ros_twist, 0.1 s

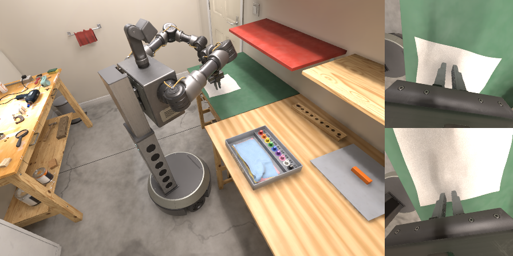R 540 15 45, 14 -3 -99, 95 -27 14, 15. L 597 174 44, 13 -6 -99, 94 -31 14, 15. Base. Camera -245 -938 860, 33 64 -70, 79 -59 -16

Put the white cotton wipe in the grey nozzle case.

right_twist: {linear: {x: 0.016, y: -0.008, z: 0.004}, angular: {x: 0.00, y: 0.02, z: -0.11}}
right_gripper: {position: 0.015}
left_twist: {linear: {x: 0.018, y: -0.004, z: 0.008}, angular: {x: 0.02, y: 0.09, z: -0.03}}
left_gripper: {position: 0.015}
cmd_vel: {linear: {x: 0.000, y: 0.000}, angular: {z: 0.00}}
